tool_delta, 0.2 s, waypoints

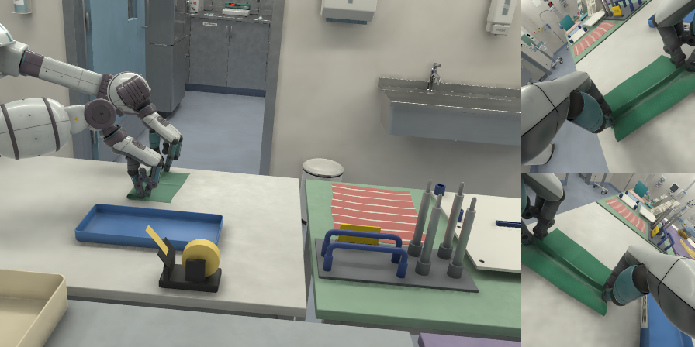R -282 615 1277, 0 100 1, 100 0 0, 0, tips 21 48 154, 25 64 155, 9 56 79. L -260 615 1475, -1 100 0, -98 -1 20, 0, tips 22 -47 154, 25 -65 155, 9 -56 79. Base. Camera 1459, 3 39 92, 100 -8 0

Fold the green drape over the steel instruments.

R499500500500500500500t505540480i508462479m500500500 L499500499500500500500t505460481i508538480m500501500 B500500500
